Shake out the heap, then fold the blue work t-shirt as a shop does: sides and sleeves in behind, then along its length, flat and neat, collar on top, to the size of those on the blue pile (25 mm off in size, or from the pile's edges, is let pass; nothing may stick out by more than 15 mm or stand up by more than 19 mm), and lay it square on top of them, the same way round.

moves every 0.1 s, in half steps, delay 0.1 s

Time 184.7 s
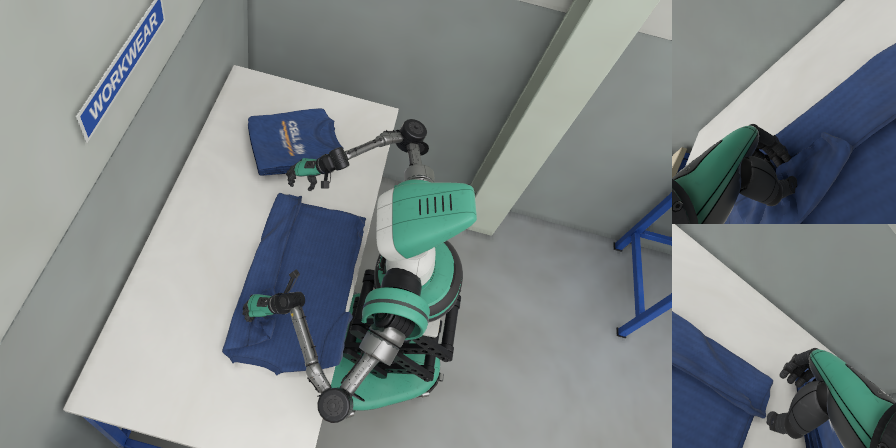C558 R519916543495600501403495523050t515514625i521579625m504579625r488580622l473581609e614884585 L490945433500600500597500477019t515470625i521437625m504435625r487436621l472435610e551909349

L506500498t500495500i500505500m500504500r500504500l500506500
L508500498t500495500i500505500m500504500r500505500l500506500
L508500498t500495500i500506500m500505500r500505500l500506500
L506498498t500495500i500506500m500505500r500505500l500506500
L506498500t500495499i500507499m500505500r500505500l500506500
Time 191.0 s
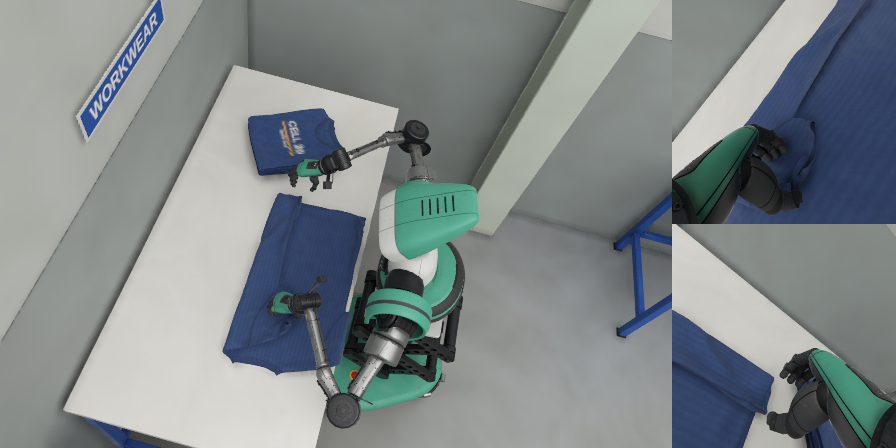C558 R521916542495600501403495523050t515514625i521579625m504579625r488580622l473581609e616884585 L513943433515598490582483446056t515488625i521418626m504418625r488418621l472415609e555902344

L480500504 B490500500
L480500504 B489500500
L479500507 B488500500
L476498505 B488500500
L472500504 B486500500
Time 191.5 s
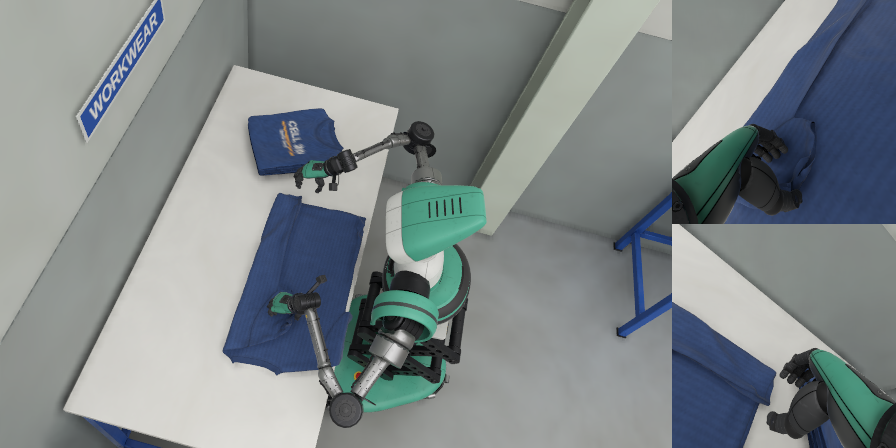C558 R526916541495600501403494523050t515514625i521579625m504579625r488580622l473581609e621884583 L513943433515598490582482445056t515488625i521418626m504418625r488418621l472415609e558904345

L470500505 B485500500
L471500507 B485499501
L471498507 B484499501
R500500500 L467500508 B483500500
L464500507 B483500500
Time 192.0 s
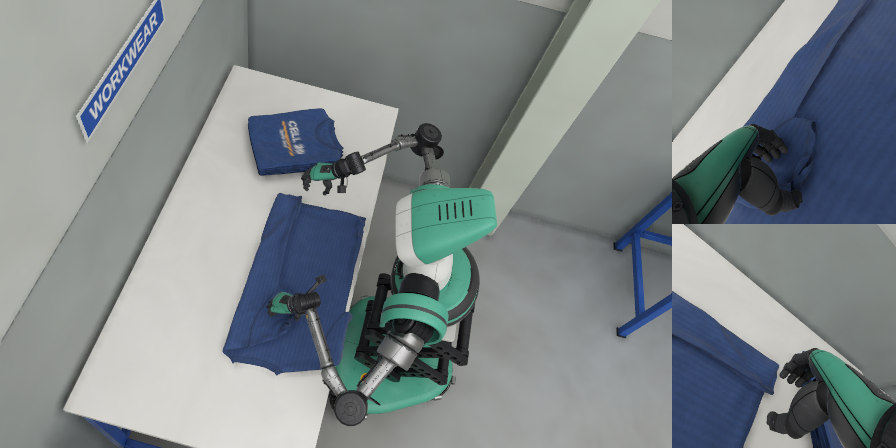C558 R533916539495600501403495523050t515514625i521579625m504579625r488580622l473581609e628884582 L513943433515598490582482445056t515488625i521418626m504418625r488418621l472415609e562908347

L466498506 B483500500
L464500507 B482500500
L465500509 B481500500
L464498507501498502500 B482499501
L464500507 B482500500
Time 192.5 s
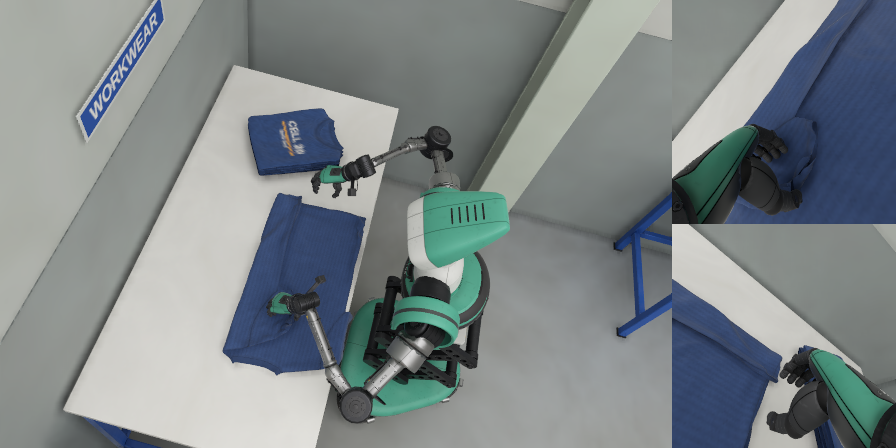C558 R542916537495600501403495523050t515514625i521579625m504579625r488580622l473581609e637884580 L513943433515598490582482445056t515488625i521418626m504418625r488418621l472415609e566910350

L463500509 B482500500
L463500507 B481500500
L464498507 B481500501
L464498507 B481500500
L464500507 B482500500
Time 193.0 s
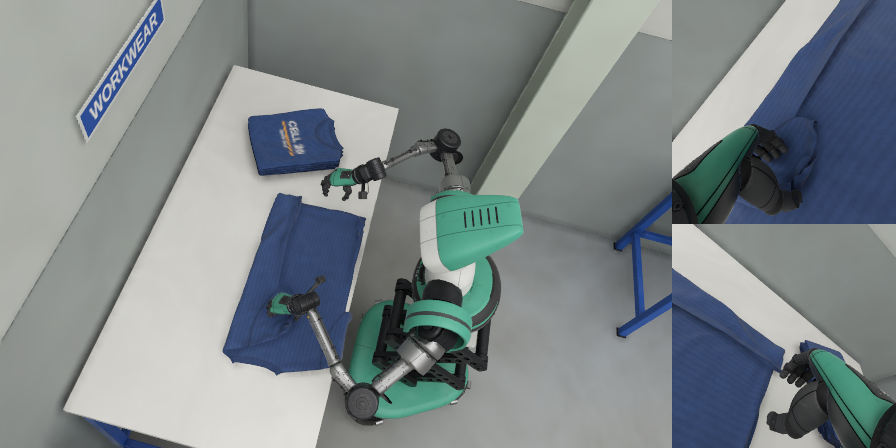C558 R551916535495600501403495523050t515514625i521579625m504579625r488580622l473581609e645884578 L513943433515598491582483446056t515488625i521418626m504418625r488418621l472415609e571912354

L466502506 B483500500
L467500508 B483500500
L468500506 B484499500
L471498507 B484500500
L471500507 B485500500
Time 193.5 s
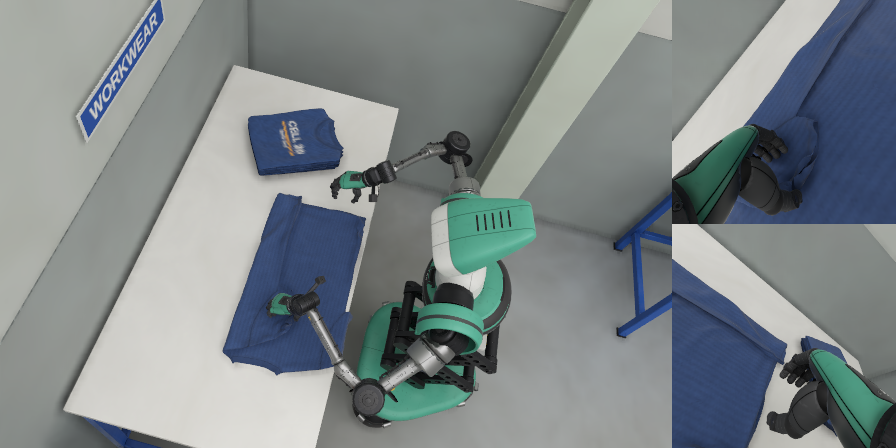C558 R559916533495600501403494523050t515514625i521579625m504579625r488580622l473581609e654884576 L513943433514599491582483446056t515488625i521418626m504418625r488418621l472415609e576912357

L473502506 B486500500
L474500504 B487499500
L475500506 B488500500
L478500505 B489500500
L481498506 B490500501
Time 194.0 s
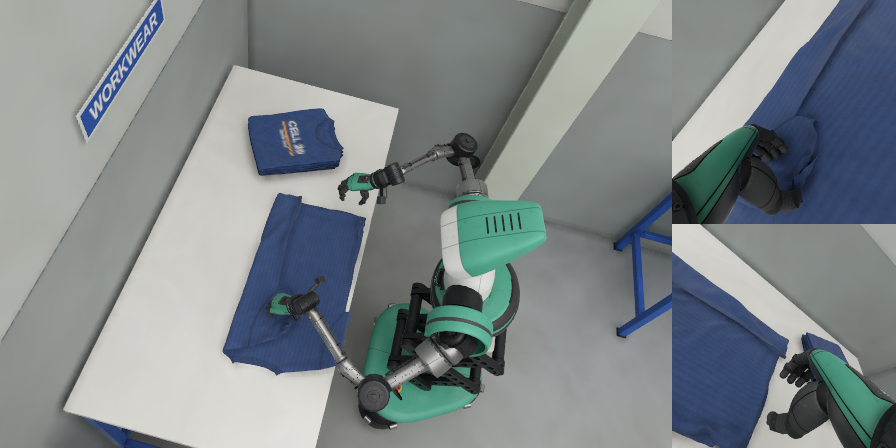C558 R565916531495600501403495523050t515514625i521579625m504579625r488580622l473581609e661884574 L513943433514598490582483446056t515488625i521418626m504418625r488418621l472415609e579912360

L482500503 B490500501
L484500503 B492500500
L488498502 B493500499
L488500502 B495500500
L492500502 B496500500
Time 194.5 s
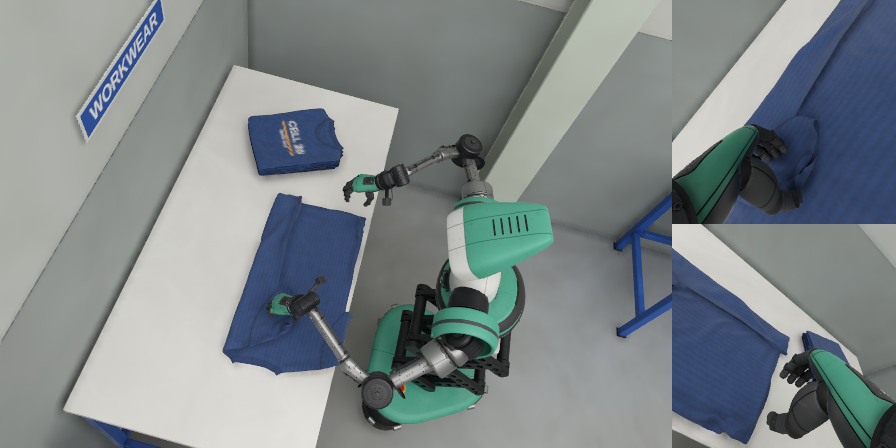C558 R569916530495600501403495523050t515514625i521579625m504579625r488580622l473581609e665884573 L513943433514599491582483446056t515488625i521418626m504418625r488418621l472415609e582912362

L494500502 B497500500
L496500501
hold
hold
hold
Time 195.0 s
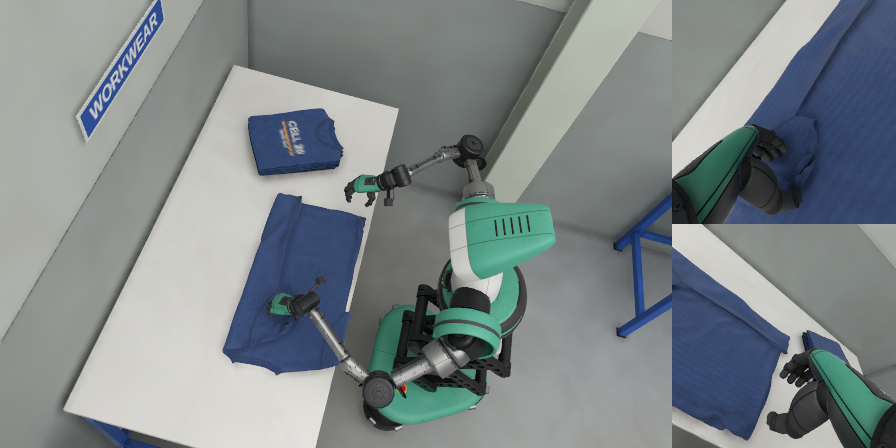C558 R570916530495600501403494523050t515514625i521579625m504579625r488580622l473581609e666884573 L513943433514599491582483446056t515488625i521418626m504418625r488418621l472415609e583912363

hold
hold
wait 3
L507504502504488507500
L516508505506478513500
L523510506509470516500
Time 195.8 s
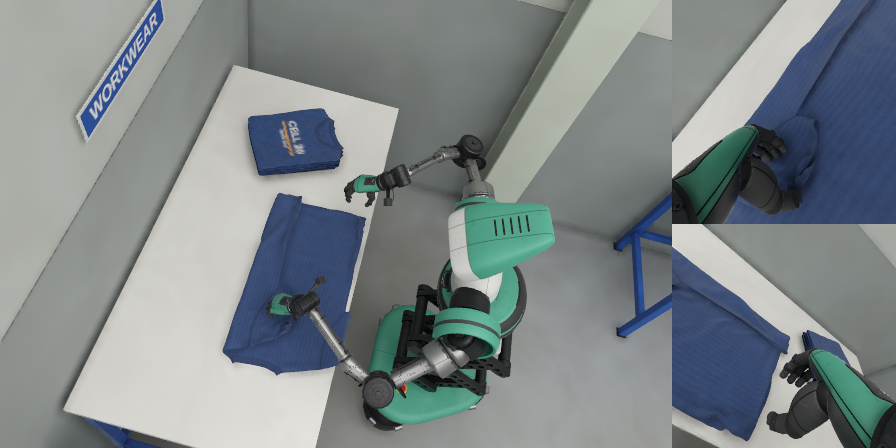C558 R570916530495600501403495523050t515514625i521579625m504579625r488580622l473581609e666884573 L513944433513599492584485448056t515488625i521418626m504418625r488418621l472415609e583912362

L525506505509472516500
L526504502506480513500
L525502501502488506500
L527502500501492502500
L529502497501494502500
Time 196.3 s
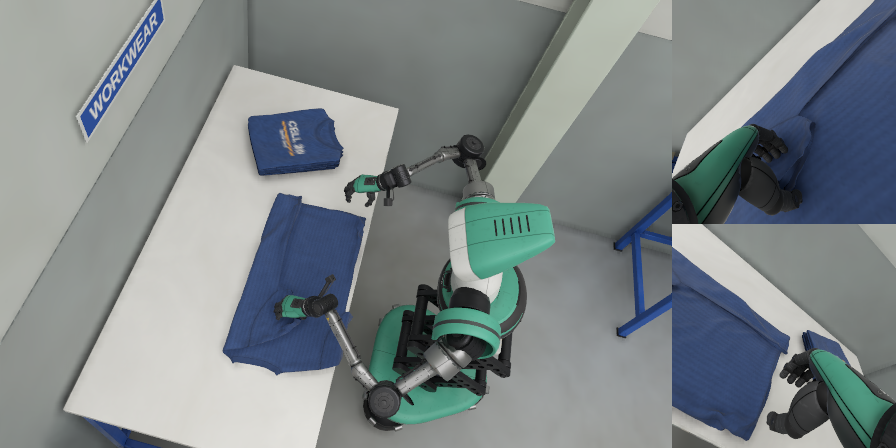C558 R570916530495600501403495523050t515514625i521579625m504579625r488580622l473581609e666884573 L519946434503600499594497465056t515488625i521418626m504418625r488418621l472415609e589916357

L530502497501494502500
L530500497500494500500
L530500497500494500500
L531500499500494500500
L531500499501494502500
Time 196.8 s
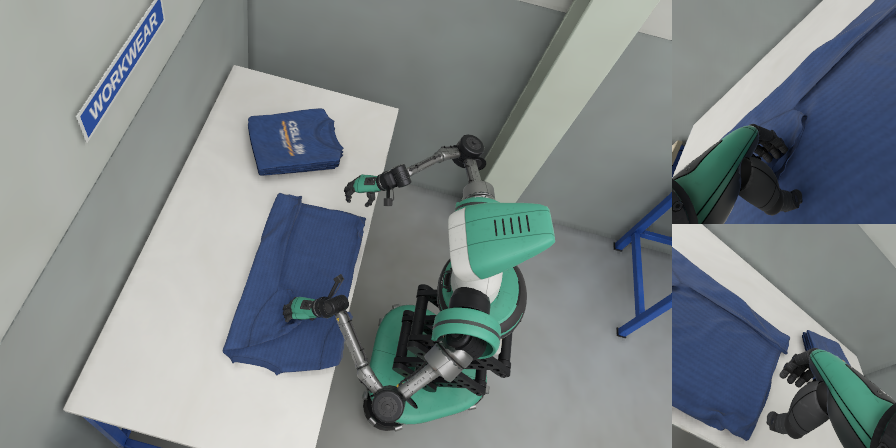C558 R570916530495600501403495523050t515514625i521579625m504579625r488580622l473581609e666884573 L526946434501600500595499470056t515488625i521418626m504418625r488418621l472415609e592917353

L531498499501494502500
L530494495500494500500
L529488493500494500500
L531476492500498500500
L532464490500502500500e504480480
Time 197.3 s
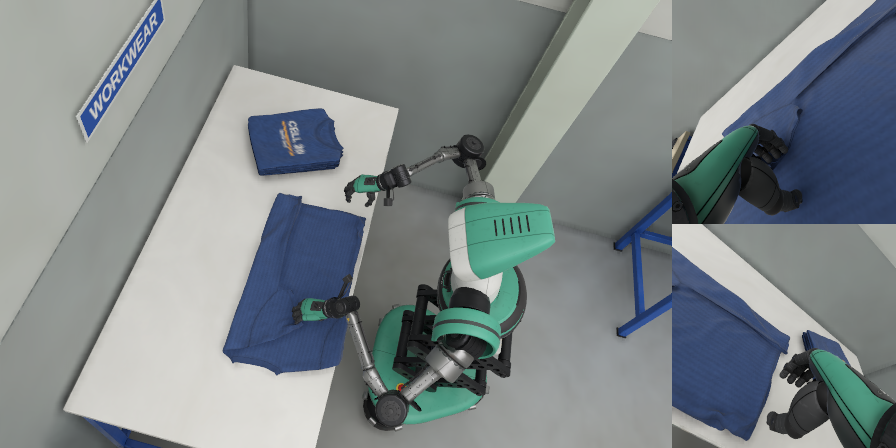C558 R570916530495600501403495523050t515514625i521579625m504579625r488580622l473581609e666884573 L533945433500600500597500476056t515488625i521418626m504418625r488418621l472415609e594917350

L531452486500506500500
L531446484500506500500
L531444484499506498500
L530442482499506498500
L530442482500508500500
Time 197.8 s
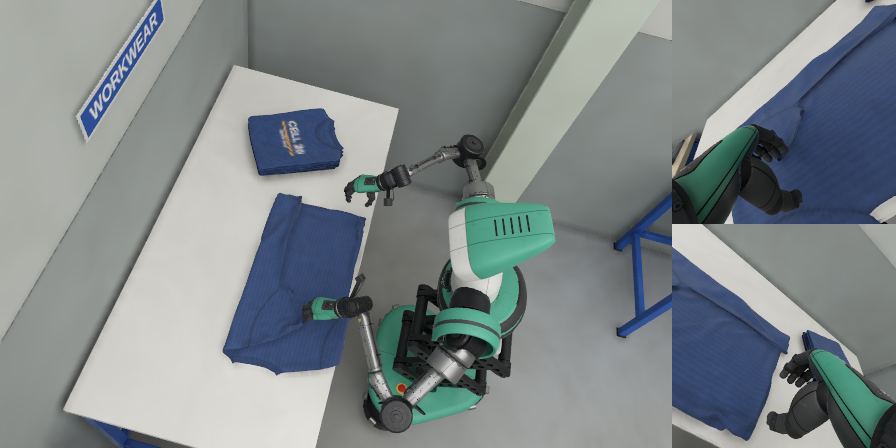C558 R570916530495600501403495523050t515514625i521579625m504579625r488580622l473581609e666884573 L541934429500600500596500472056t515488625i521418626m504418625r488418621l472415609e595912345

L529446485500506500500
L520466492
L507486496499502498500
hold
L498500501
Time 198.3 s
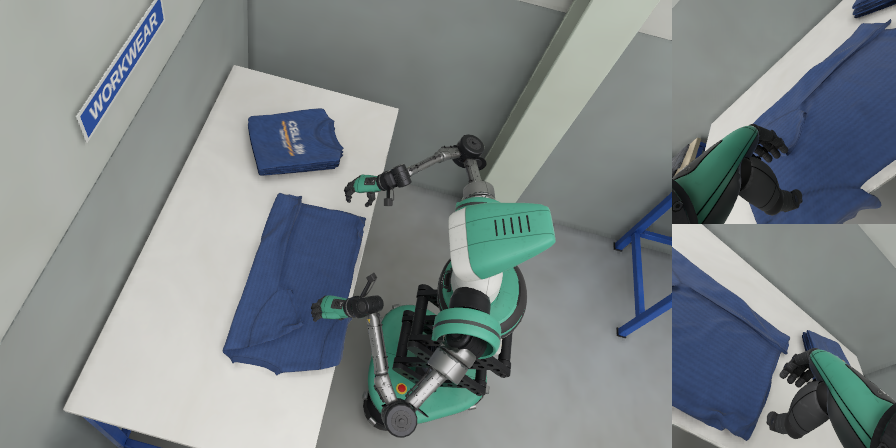C558 R570916530495600501403495523050t515514625i521579625m504579625r488580622l473581609e666884573 L547924426500600500595500468056t515488625i521418626m504418625r488418621l472415609e596908342

hold
hold
R510508499499500498500t500504499i500498500m500498500r500497500l500498500 L502502479498514501500t500498500i500502500m500502501r500503500l500503500
R518518498t500506499i500496500m500495500r500495500l500495500 L501504456498528501500t500496500i500504500m500505501r500505500l500506500
R526524496499500496500t500505500i500496500 L501504441500536500500t500495499i500505499m500505500
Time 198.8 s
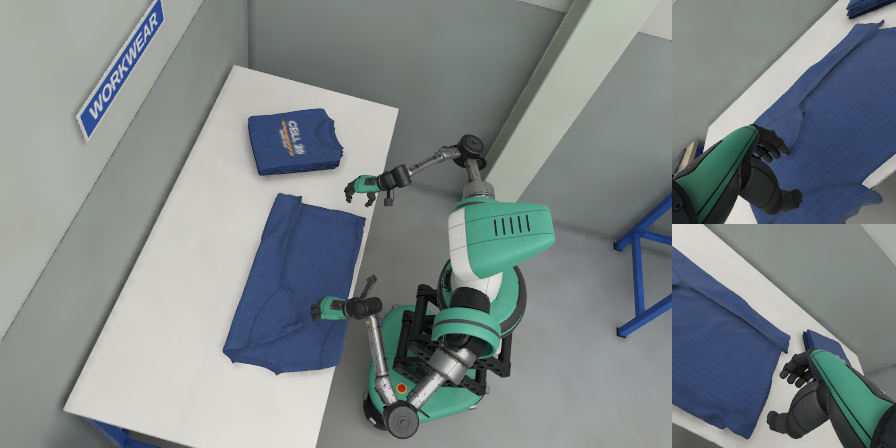C558 R571917530495600501403495523047t515516624i521578625m504578625r488579622l473580609e667884573 L546924424500600499593500463054t515488625i521419626m504419625r488419621l473417609e597907341

R526524496t500504500i500496500m500495500r500495500l500496500 L501504443500536500500i500506500m500506500r500505500l500505500
R525526499501500496500t500499500i500500501m501500500 L502504445499536498500t500496500i500504500
R523526499501502496500t501507499i500496500m500498500 L502506447499536498500t500494500i500503500m500502500
R523526499498502494500t500501500i500499500l500499500 L500504446499536498500t500500501i500501500
R520522498499500496500t500505500i500496500 L500506446499536498500t500499500
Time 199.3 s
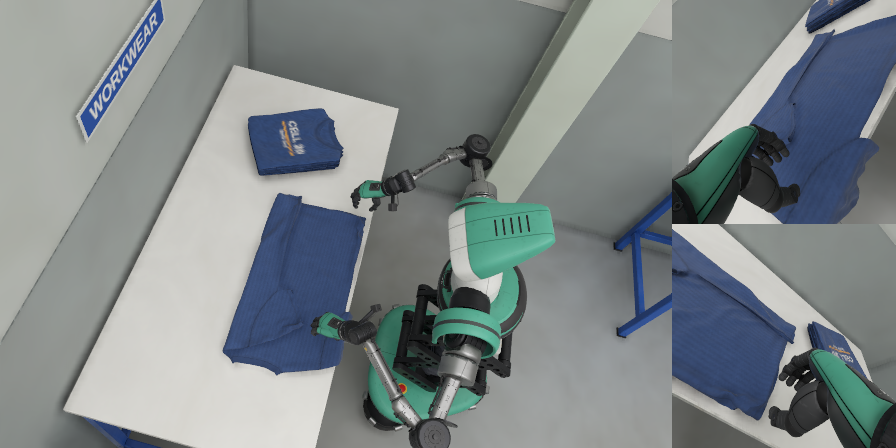C558 R578924529498600501403498524036t515522624i521573625m504574625r488573622l472575609e672883573 L547925409500600500577500436040t515480624i521426625m504426626r488425621l472423609e612891326

R518522498t501513498i500492499m500496499 L500506448500534500500t500501500
R514522498t500498500i500499500m500500501 L502510451500534500500
R510522499i500502500m500501500 L501514456500528500500
R506522498 L499520465501524497500
R506522498 L501524470501520497500
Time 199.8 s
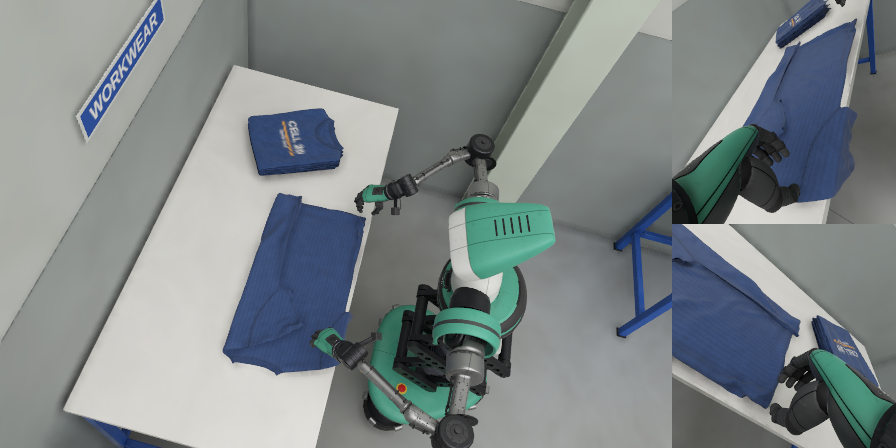C558 R581929529500600500403500523033t515523624i521571625m504572625r488573622l472575609e676882573 L546928397500600500557500418040t515481624i521426626m504426626r488425621l472423609e622871322

R506522498 L502528474499520498500
R506522498 L502528474498520501500
R506520500 L503526476500520500500
R504512501 L503518484
hold
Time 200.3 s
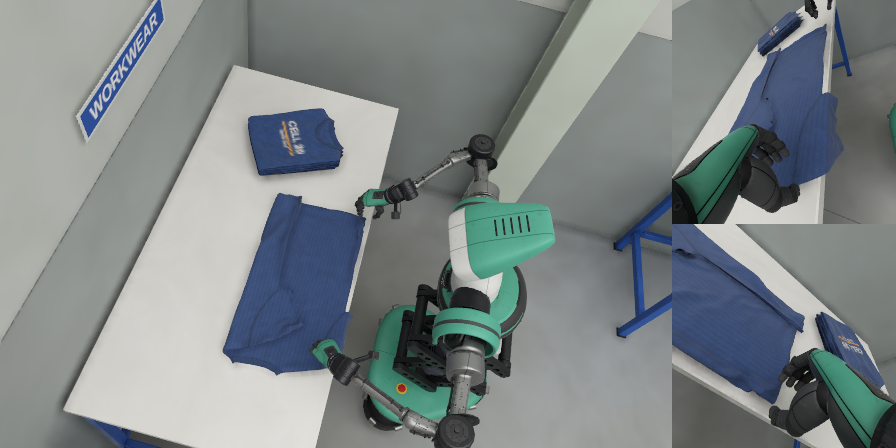C558 R583935528500600500403500523036t515521624i521572625m504573625r488573622l472575609e677882572 L547934391500600500542500409041t515481624i521426626m504426626r488425621l472423609e623870322

hold
hold
R498512501 L501512502500504500500t500498500i500502500m500502500r500502500l500502500
R494526502 L499524504500508500500t500495499i500503499
R492534502 L499534504500510500500t500498500i500502500
R492534502 L499532504500510500500
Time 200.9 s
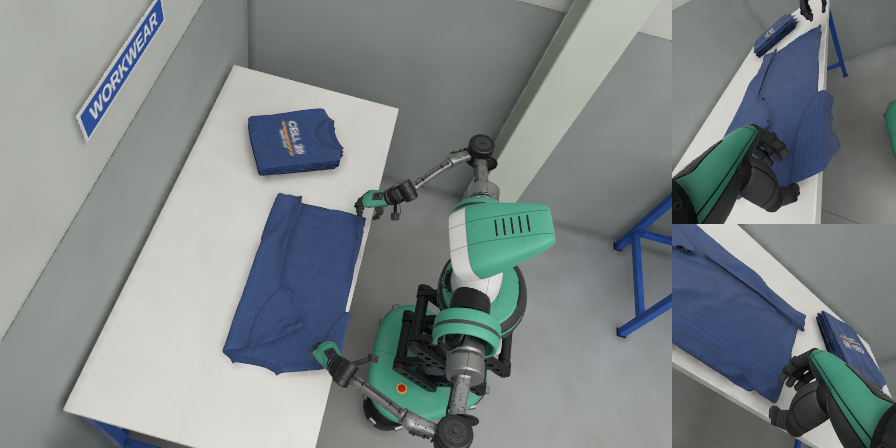C558 R582937529500600500403500523036t515521624i521572625m504573625r488573622l472575609e677882572 L547937391500600500539500408037t515479624i521427625m504427625r488426621l472425609e622872322

R492532500500500500500 L501532504500510500500
R494532500 L502530506500510500500
R496524501 L501524504
R498518501 L498516501
R500512500 L500512500
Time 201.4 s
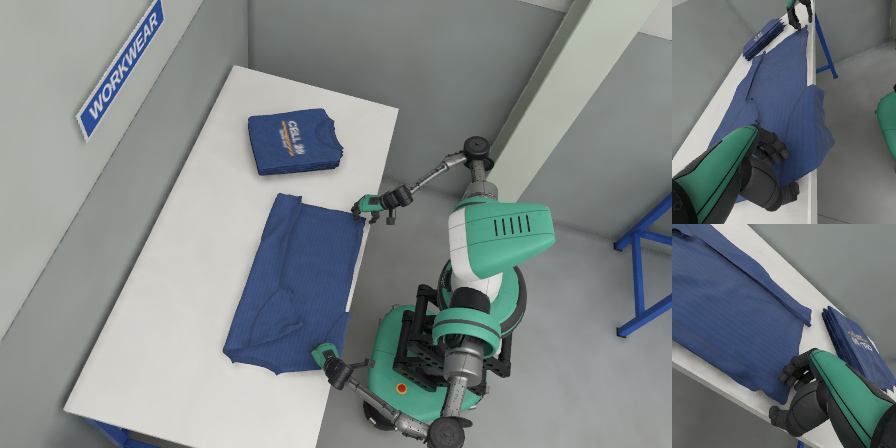C558 R581945529500600500403500523036t515521624i521572625m504573625r488573622l472575609e674885573 L547945392500600500532500405036t515479624i521428626m504427625r488427621l472425609e619878322

R500512500 L500512500
R500512500 L502512499
R501512502 L500510500
R501508502 L502510499i500499500
Rm500500501
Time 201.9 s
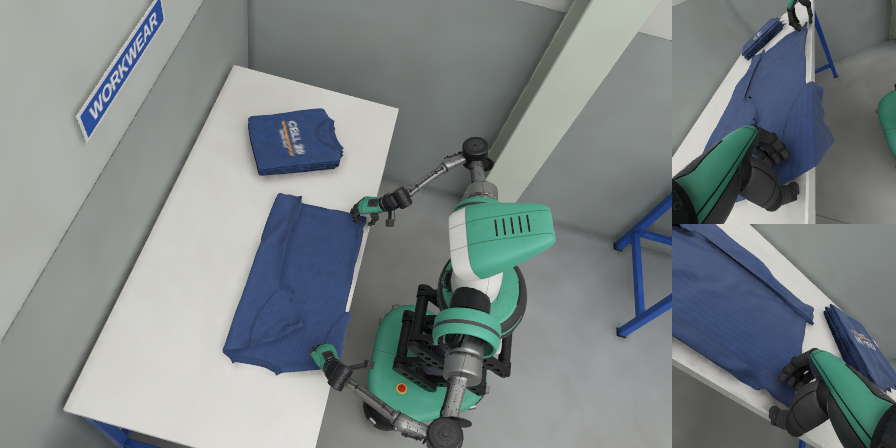C558 R580948529500600500403500523036t515521624i521572625m504572625r488573622l472575609e674886573 L547947392499600500532501405036t515479624i521429625m504428625r488427621l472425609e619879322

R500506500
Li500498500
Ri500501501
R502508499501500504500 L501510497504502499500
R504510501504502513500 L503512497514502504500i500498501
R504510501505500517500i500499500r500497500l500497500 L503512497516500505500t500498500r500504500l500504500
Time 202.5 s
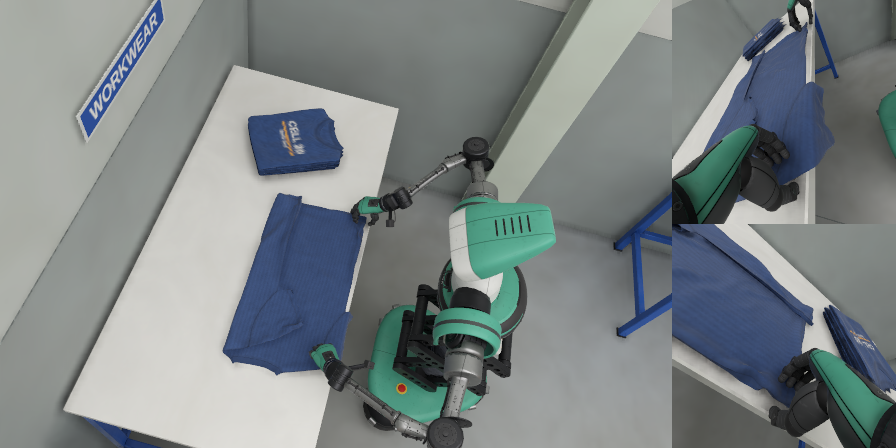C558 R580948529498600501403498523035t515521624i521571625m504572625r488573622l472575609e674886572 L547948392499600502532502405035t515479624i521429625m504428625r488427621l472425609e619879322

R500512500t500506500i500496499m500498500r500493500l500493500 L502514499511500503500t500492499i500502500m500501500r500506500l500505500
R494512502t501513498i500492498m500496499 L497516505t502485497i500508498m500504499
R490514503t502523495i500488497m500493498 L494516508t503475493i500513497m500507498l500502500
R487512506t502523494i500489497m500494498r500498500l500498500 L495514512r500501500l500502500
R489508504t502521493i499488497m500492498r500497500l500497500 L495510510t503479492i499511497m501507498r500503500l500503500
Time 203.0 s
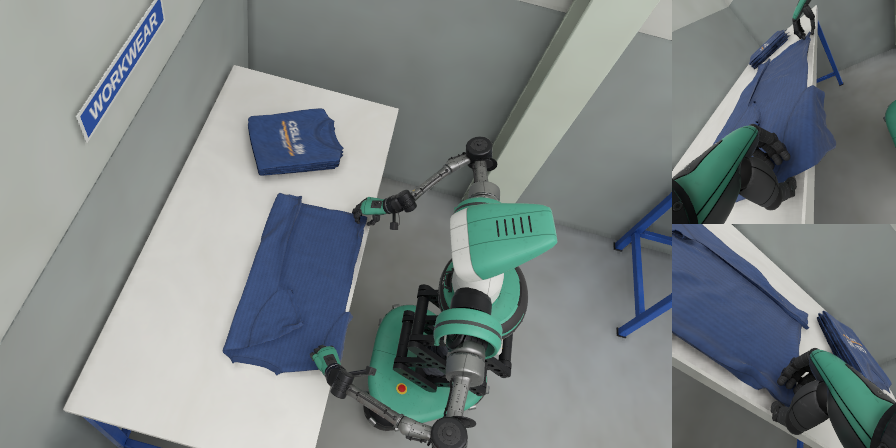C558 R581948529491600503403490523019t516532622i521564624m504568625r488566622l472568609e676885572 L547948392497600509531510405019t515466622i521434624m504432624r488433621l472430609e620877322

R494504502t501514495i499490498m500493499r500495500l500495500 L497506505t501488495i499509498m500506499r500504500l500505500
R496504501 L499506503t501490497r500504500
R494504502t501513494i500489497m501495499r500495500l500495500 L497506505t501489496i500508498m500504500r500504500l500504500
R492504502t501514494i500488497m501496500r500495500l500495500 Lt501488495i500509497m500505499r500504500l500503500
R492504502t502515493i500488496m500496500 L498506507t501488495i500511497l500503500
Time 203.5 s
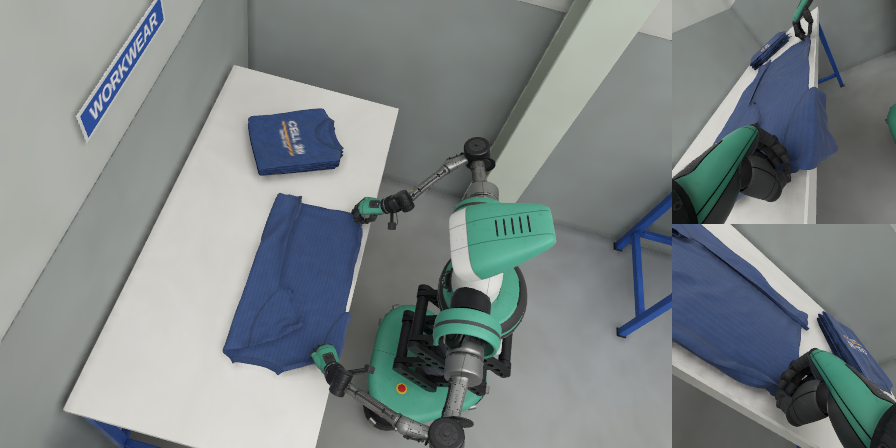C558 R579949529490599503403489523000t517544620i520558623m504558622r488561622l472563609e675886572 L546948394496599510531511406000t517453619i520440623m504439623r488437621l472436609e620878322

R494506502t502516493i499487496m500496500r500497500l500497500 L498506507m500505499r500503500l500503500
R494506502t502517492i499486495m500496499r500497500l500497500 L498506507t501487494i500512497
R492506502t502518492i499485495m500496499 L497508505t501486494i500513496m501506499r500502500l500502500
R492506502r500498500l501498500 L497508505r500502500l500502500
R492506502t502519491i500484494r500498500l501498500 L498508507t501484493
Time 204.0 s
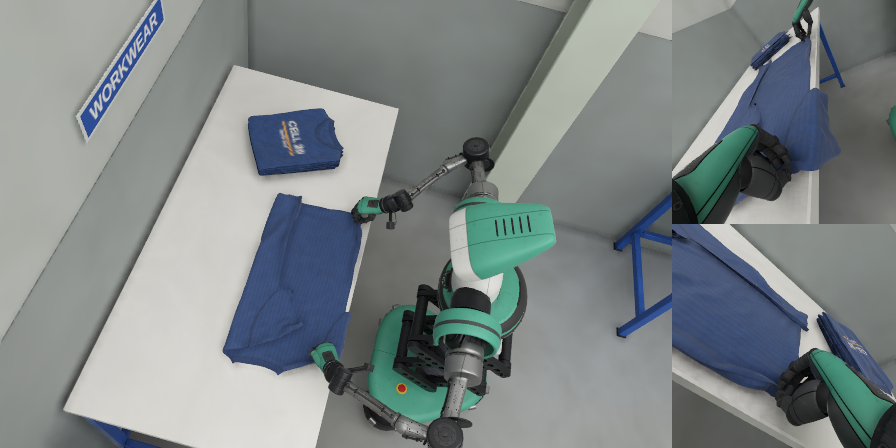C558 R577949529490599503403489523000t516543620i520558624m504555623r488555622l472557609e674886572 L546948395496599510531511406000t517454619i521440624m504441624r488442621l472440609e619879322

Rt502520491m500496499r500498500 Li499514495m500506498r500502500l500502500
Rl500498500 L499508504
Ri498484494m500495498r500498500 Lt501484492
Rt503520491i497483494 Lt501483492i498515495m500506498r500501500
R498508501l500499500 Ll501501500
Ri497483493m501495498r500499500l500499500 Lm500507498r500501500
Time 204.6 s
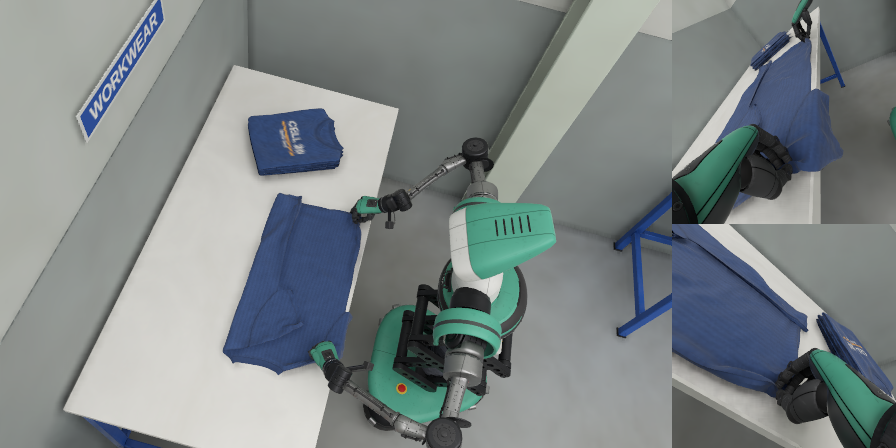C558 R577948530489599503403489523000t515545621i522557625m504554623r488552622l472554609e674887572 L546948396496599510531511406000t517454620i521440625m504442624r488444622l472442609e619880323

Rt503521490i498482493m501494498r500498500l500498500 Lt502482491i500516494r500501500l500501500
R499508503 Lm501507497r500501500l500501500
Lr500501500
Rt503522489i498481492m500494497 Ll500501500
Rm500493497 L500510500
Rl500499500
Rr500499500
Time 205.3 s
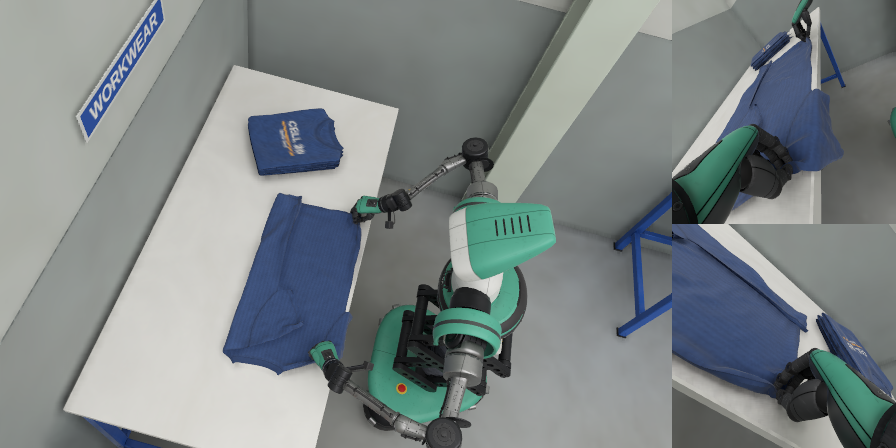C558 R576948530489599503403489523000t515546621i526554625m503553624r488550622l472551609e674887572 L545948396496599510531511406000t518454620i522440625m505443624r488446622l472444609e619880323

Rt503521489i494484493
hold
hold
Ri499483493
hold
hold
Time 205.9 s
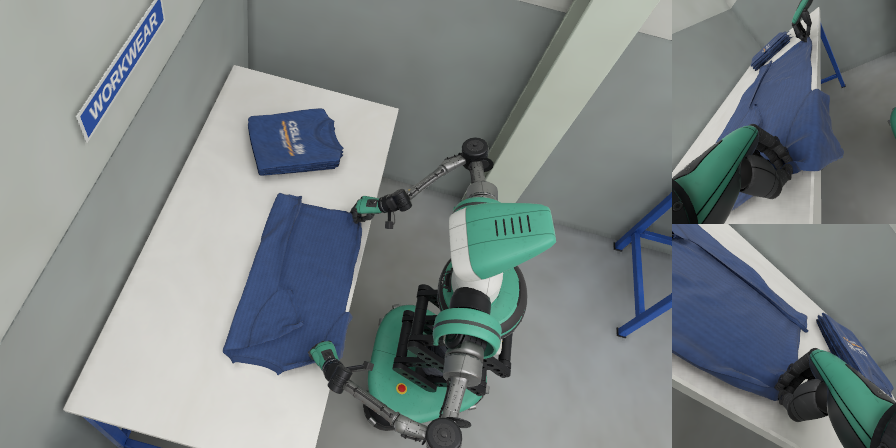C558 R576948530489599503403489523000t513546621i523554625m503554625r488549622l472551609e674887572 L545948396496599511531511406000t518454620i522440625m505443624r488446622l472444609e619880323

Rr500499500l500499500
Rm501492496
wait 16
R498492501 L496492501497500499500
R494476502 L492476502
R489464504499500498500 L487464504t501481491m500507497
R487464504499500496500t505520490 L486464502497500499500i498517494r500501500
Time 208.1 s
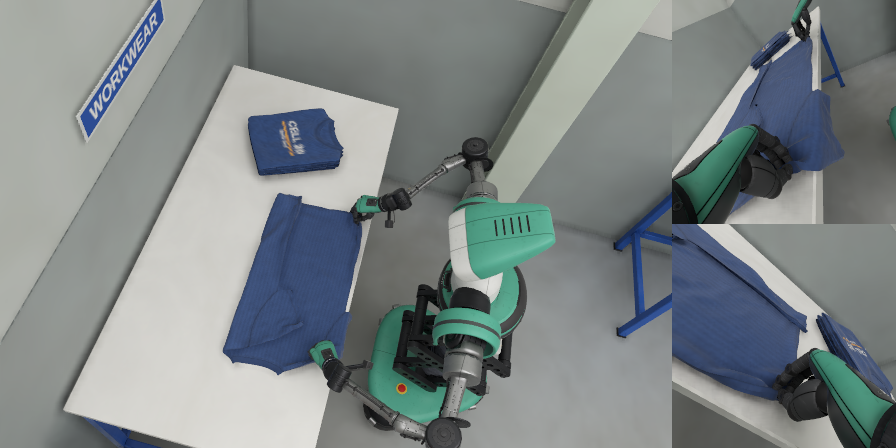C558 R576946530490599503403490523000t514547621i525551625m503554625r488548622l472550609e674886572 L545946397497599510531510406000t518454620i522440625m505443625r488446622l472444609e619881323

R482464503499500496500 L482464502496498499500
R478468505499500496500 L476466503496498499500l500501500
R473470506498500494500m501491496 L470470505496500499500t501480490i499518493m500508497r500501500
R471474507498500494500 L468474506496500499500
R467478508498500494500 L466480506493500498500
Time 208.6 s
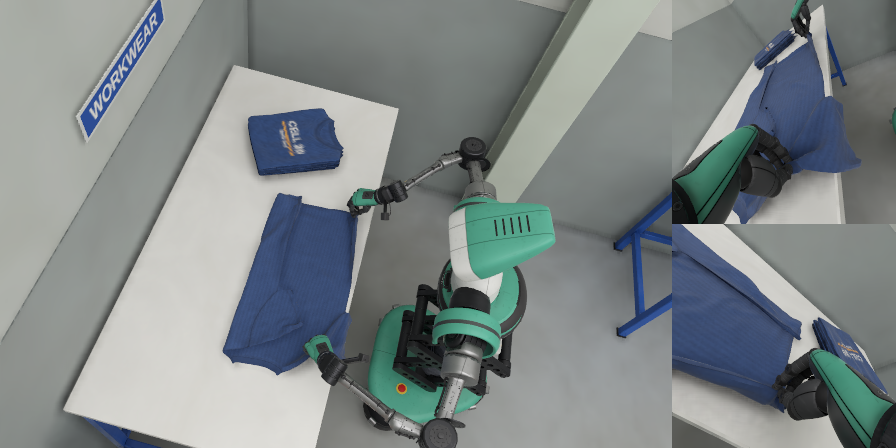C558 R571938531494600502403493523000t514548621i525551625m503554625r488548622l472550609e670887573 L540937397498600507532507405000t517454621i521440626m504443625r488447622l472445609e616886324

R467484508498500494500t505520489 L466484506i498519493m501508496r500501500l500501500
R465490509498500492500t505520490 L465490509495500497500
R466496511498500492500e463506497 L463494507494498500500
R468502510498500494500 L464502507493498498500m500508496
R468506510498500494500r500499500 L466506506493500498500t502479489
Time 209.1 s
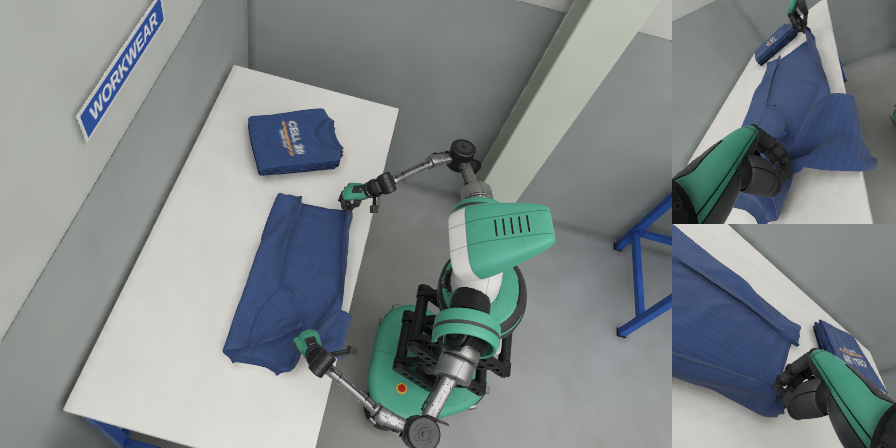C558 R563935533500600500403500523000t514548621i525551625m503554625r488548622l472550609e661890572 L531934399500600502532502405000t517454621i520440626m504444625r488448622l472446609e607897330

R469512508498500492500i494485493l500499500 L468510506493500498500
R471516507500500492500 L469514508493500498500
R475520508500500492500 L473518506493500498500
R479520507500500492500 L478520505493500498500
R487514504t507520490 L488514502
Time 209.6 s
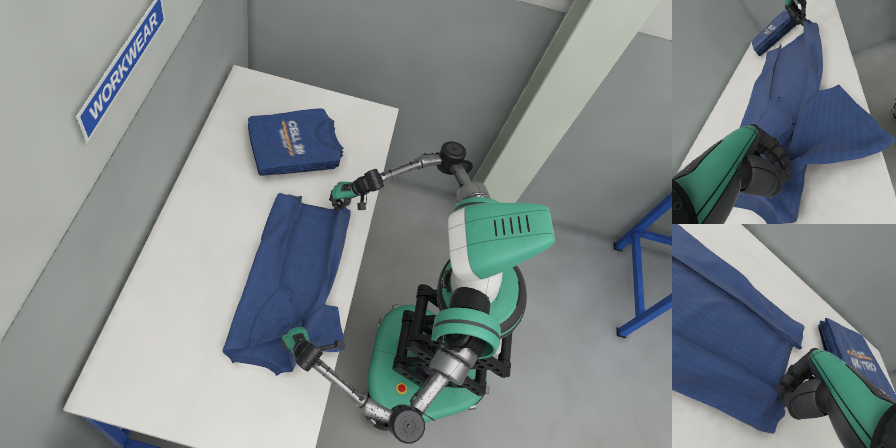C558 R556938536506600499403507523000t511549621i520553625m502555625r488547622l472549609e653893570 L523936401502600496532496405000t517454621i520440626m503444625r488448622l472446609e599903337

hold
L500500500499500503500
Ri500483492
hold
hold
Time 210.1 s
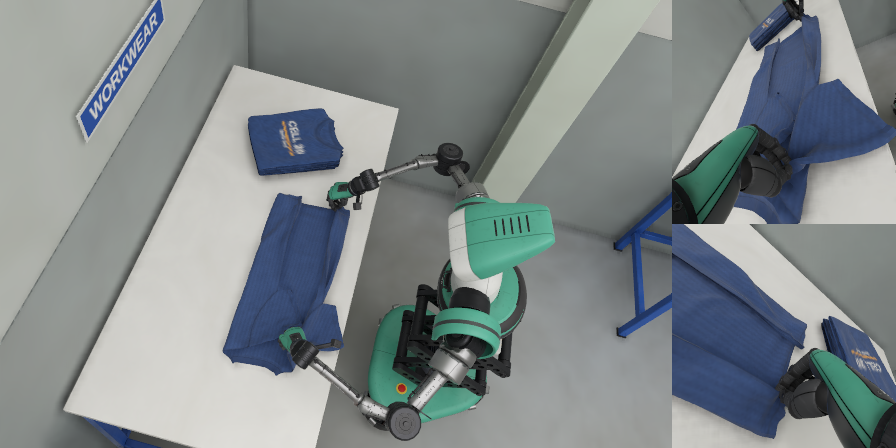C558 R554939536509600499403509523000t511549621i520553625m502555626r488547622l472549609e651894570 L522938401502600494532494405000t517454621i520440626m503444625r488448622l472446609e597904339

hold
hold
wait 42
L504506499
L507512496
L507516496502500499500
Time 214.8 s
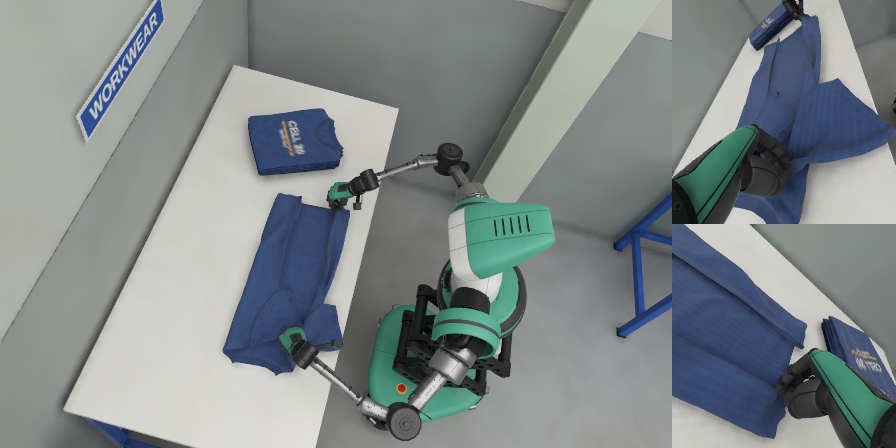C558 R554940536509600499403509523000t512549621i522553625m503555626r488547622l472549609e651894570 L522939401502600494532494405000t517453621i520440626m503444625r488448622l472446609e597904339

L507516496
L508516498
L508514498t502480490
L506510498t500490495i501512495m501501498r499495501l499495501
Lt499511501i501497498m501490500r500489500l499485501
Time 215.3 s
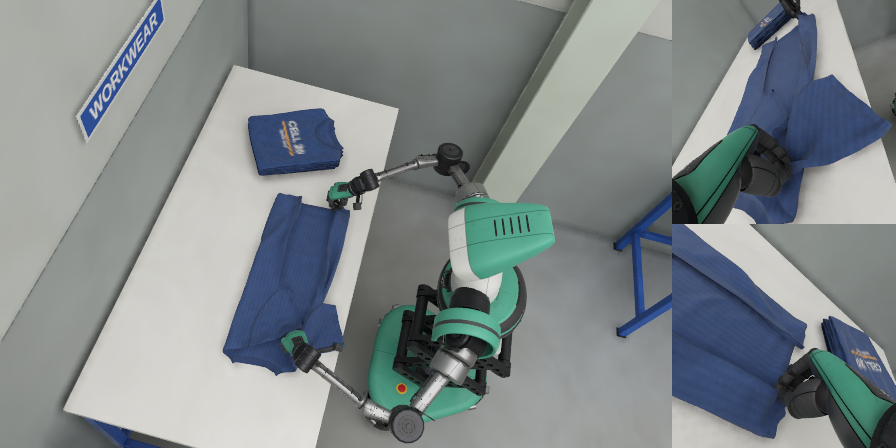C558 R554940536509600499403509523000t512549621i522553625m503555626r488547622l472549609e651894570 L524943401502600495532494405000t517453621i520439626m503444625r488448622l472446609e600904337

Lt498526503i501487499m501488500r500479500l499480500
Lt497529504i500485500m500484501l501485499
Lt499520502r500488500l501491499
Lt500507500i500496500m500494500l501496500
Lt500501500
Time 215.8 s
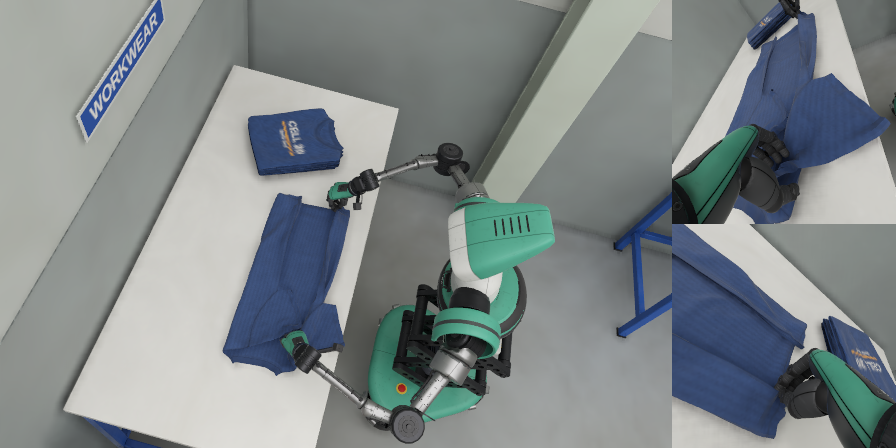C558 R554940536509600499403509523000t512549621i522553625m503555626r488547622l472549609e651894570 L524943400502600495532494405040t515481624i521425625m504426625r488426622l472425609e600904337

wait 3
L500496500
L500492500
L500488500
L500486500
L504468501503490501500
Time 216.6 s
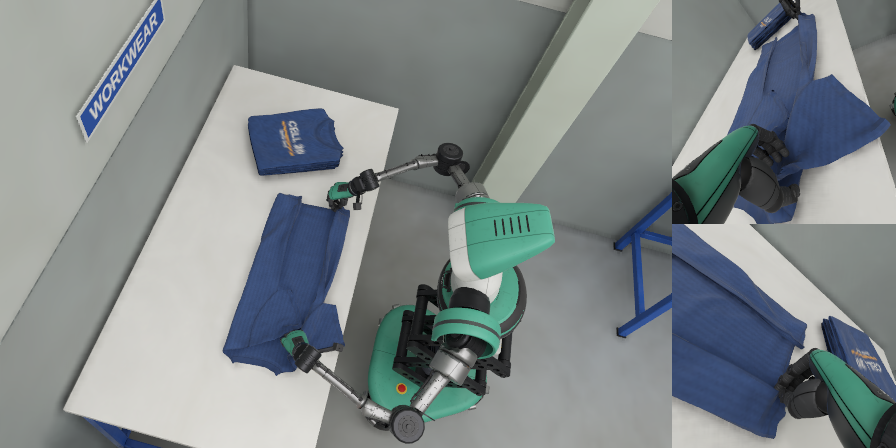C558 R554940536509600499403509523000t512549621i522553625m503555626r488547622l472549609e651894570 L524942400502600495532494405041t515481625i521425625m504426625r487425622l472424610e600904337

L509450503505480503500
L514438504508476504500
L517440507508476504500t500498500i500502500m500502500r500502500l500502500e521466475
L521458514505470503500t500495499i500501500m500501500
L527482525503466501500t501489498i500504500m500502500
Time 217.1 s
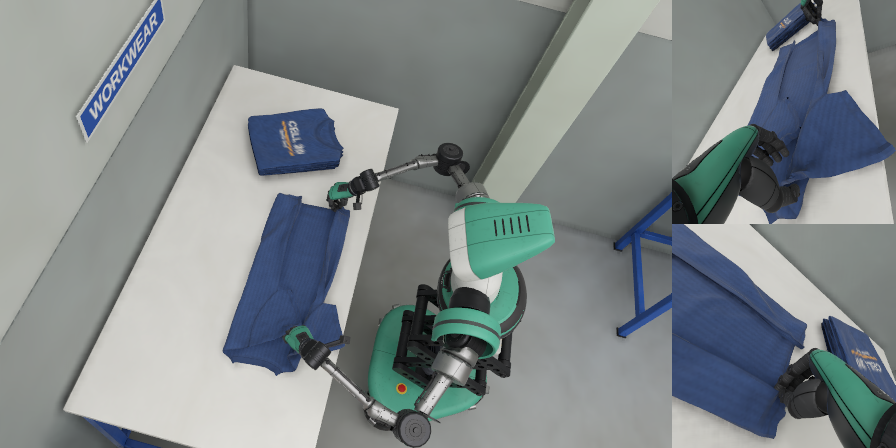C558 R554940536509600499403509523000t512549621i522553625m503555626r488547622l472549609e651894570 L526931401500600499545499411040t515481625i521426625m504426625r488425622l472424610e603899333

L531496532500462500500t500498500i500501500m500499500
L532496534500462500500t500495500i500503500m500502500
L533494532500462500500t499505501i500499500m500501500
L533496532502464499500m500501500
L533496532503462501500
